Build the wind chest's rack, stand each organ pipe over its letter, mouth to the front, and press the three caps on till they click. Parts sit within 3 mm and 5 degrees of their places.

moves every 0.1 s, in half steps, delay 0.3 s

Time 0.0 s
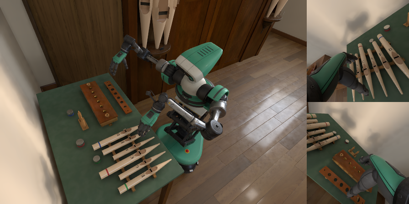C545 R452690518500600500428500431096t515488623i521606624m504606625r487607622l472604602e491698594 L503716413500600500573500569096t515512623i521394624m504394625r487393622l472396602e594701401

hold
R502492502 L502490502e496504504
R504474504500500502500e500482500 L502474502e489506511
R506454505e500468498 L504454504498500502500e486500519
R504446504e497460494 L504444504e486492525
R502446502e499456494 L502446502e487484527
R500456500500500500500e500458496 L500456500e492480525
R498460498e500462498 L498462498e494480524
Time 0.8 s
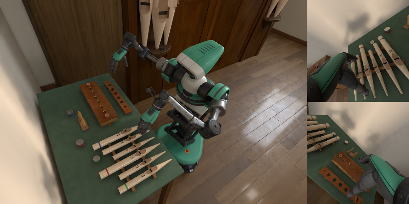C545 R452683518499600500428499431096t515488623i521606624m504606625r487607622l472604602e491695593 L503709414499600500573501569096t515512623i521394624m504394625r487393622l472396602e593702403

R498464496e498466496 L498466498e494482524
R498470496e500468496 L498474498e494488526
R498484496e500478498 L498488498500500498500e494500526
R498498498e500494498 L498500500e492510517
R498504500502500498500e496502496
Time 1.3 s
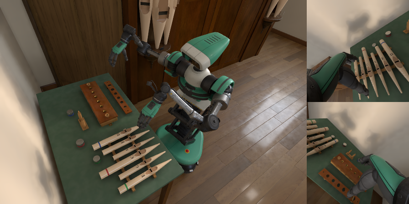C545 R452671518499600499428499431096t515488623i521606624m504606625r487607622l472604602e491684592 L503698414499600500573501569096t515512623i521394624m504394625r487393622l472396602e590697410

Re496504496
R500496498500500500500
hold
B502497501
B507489502
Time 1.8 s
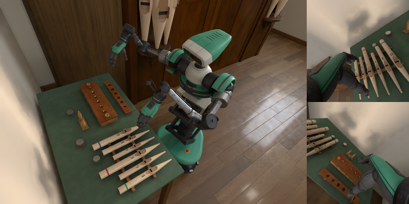C545 R452671518500600500428500431096t515488623i521606624m504606625r487607622l472604602e490682591 L502698413500600500573500569096t515512623i521394624m504394625r487393622l472396602e589698413

R496500502 B514477505
B520466507
B526457509
B530450510
B533446512
